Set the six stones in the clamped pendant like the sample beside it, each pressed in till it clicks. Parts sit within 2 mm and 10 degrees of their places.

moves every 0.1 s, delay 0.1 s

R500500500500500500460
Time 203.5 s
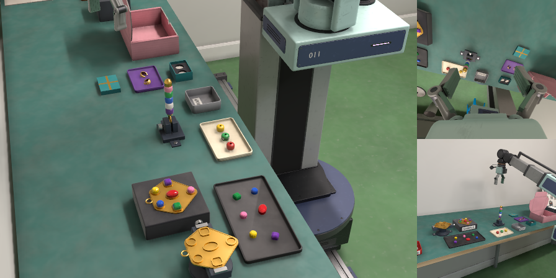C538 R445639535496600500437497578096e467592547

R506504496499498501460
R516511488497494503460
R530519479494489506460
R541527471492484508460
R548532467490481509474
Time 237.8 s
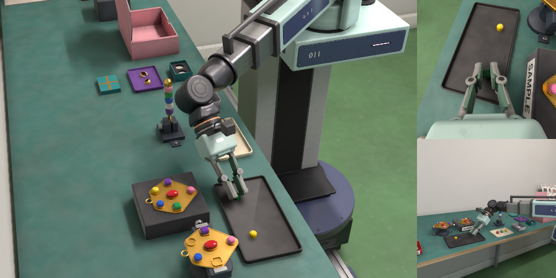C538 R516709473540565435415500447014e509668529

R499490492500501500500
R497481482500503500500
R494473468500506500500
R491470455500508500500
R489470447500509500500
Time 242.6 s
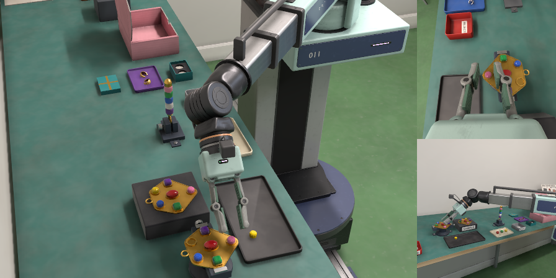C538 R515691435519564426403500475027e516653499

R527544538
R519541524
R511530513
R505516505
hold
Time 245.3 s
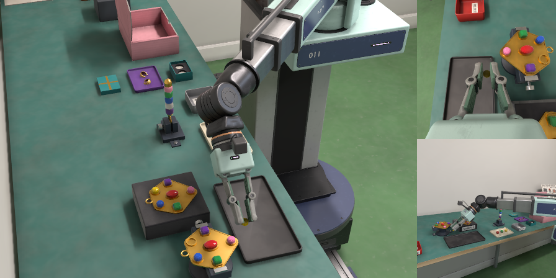C538 R515694441522564426404501472013e515656505

R455478475
R453488474499499500500
R452499474
R459508478500499500500
R473512486500499500500
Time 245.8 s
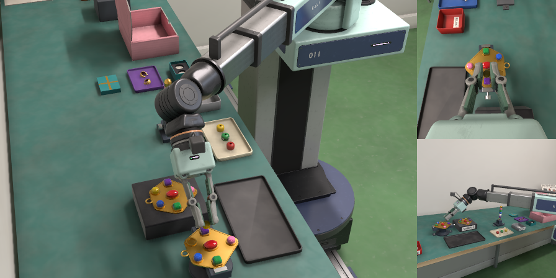C538 R496689431523564427405501470013e497652493

R488511493
R496507498
hold
hold
hold
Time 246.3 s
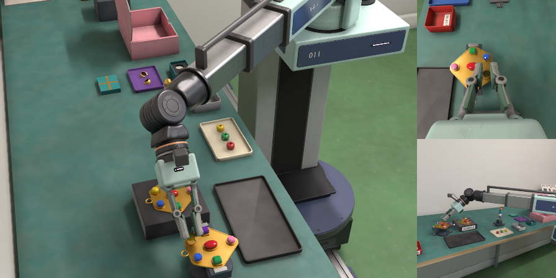C538 R493692429524564427405500469013e493655491

R500503500500500501500
R501506500
R501508500
R500509500
R500510500
R500512500
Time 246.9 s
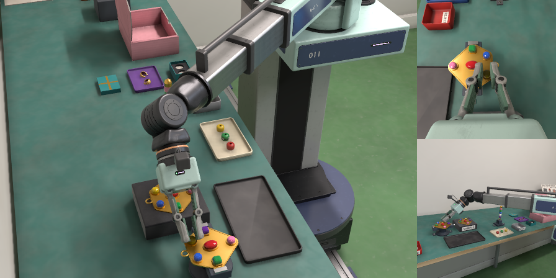C538 R493695429523564427405500469013e494657491

R500512500
R500513500
hold
R500511500
R500506500
R500502500
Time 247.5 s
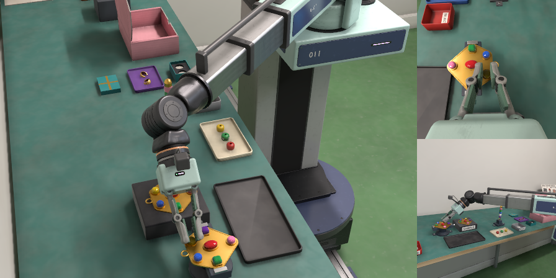C538 R493695429523562425405499470013e494658492

R500500500
R500498500
hold
R500498500
hold
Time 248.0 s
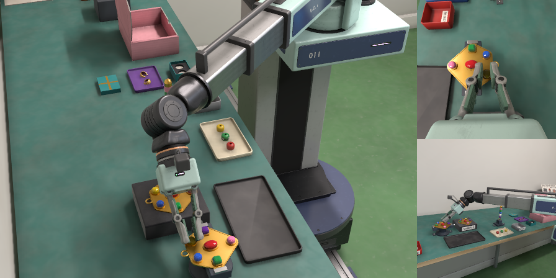C538 R493695429523564427405500469013e494657491

hold
R500498500500500500510
R500498500500500500508
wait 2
R500495503499500500500
R500485509498500499500
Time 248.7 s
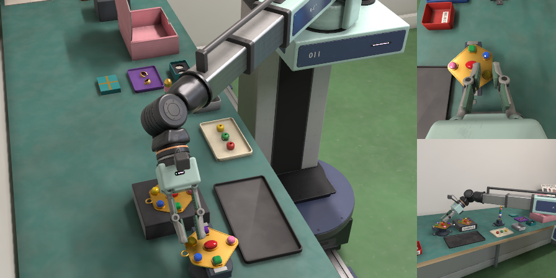C538 R493695429523564427405500469021e494657491

R500478521496500499500
R500477537495500498500
R500483550494500498540
R500490558493500497540
R500496552494500498540
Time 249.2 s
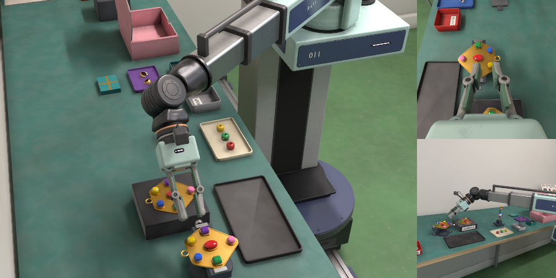C538 R493687442524559423405500470029e494653508

R500500538496500498540
R500501522498500499534
hold
R500500503
hold
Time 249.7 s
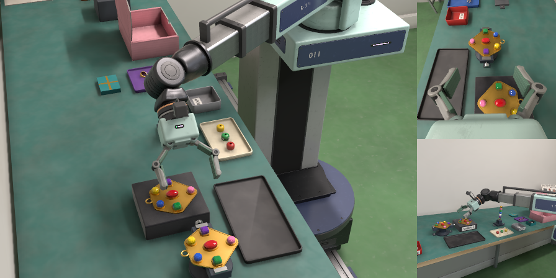C538 R493687455525555420405500470096e495654519

hold
hold
hold
hold
hold
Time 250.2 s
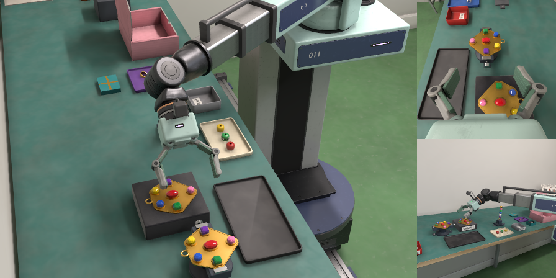C538 R493687455525555420405500470096e495654519

hold
hold
hold
hold
hold
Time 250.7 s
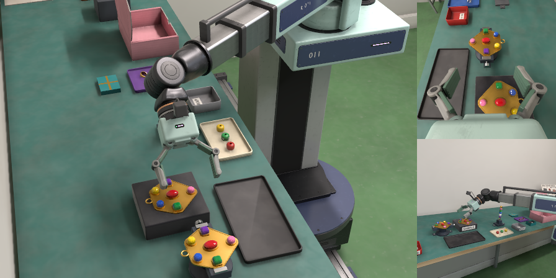C538 R493687455525555420405500470096e495654519

done
